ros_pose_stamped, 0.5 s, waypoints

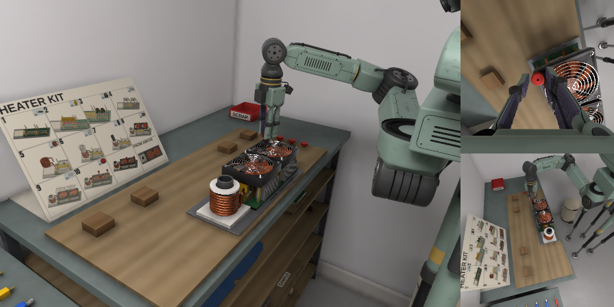R 646 -171 130, 0 -1 -100, -92 39 -1, 30. Base. Camera 183 724 514, 50 -75 -42, -82 -57 4
pose: {position: {x: 0.6458, y: -0.1710, z: 0.1304}, orientation: {x: -0.553, y: 0.833, z: -0.004, w: 0.000}}
gripper: {position: 0.0301}
base: {forward: 0.0000, left: 0.0000, turn_left: 0.000}

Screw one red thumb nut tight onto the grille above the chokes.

pose: {position: {x: 0.6457, y: -0.1693, z: 0.1305}, orientation: {x: -0.926, y: 0.376, z: -0.001, w: -0.001}}
base: {forward: -0.0006, left: 0.0000, turn_left: 0.000}
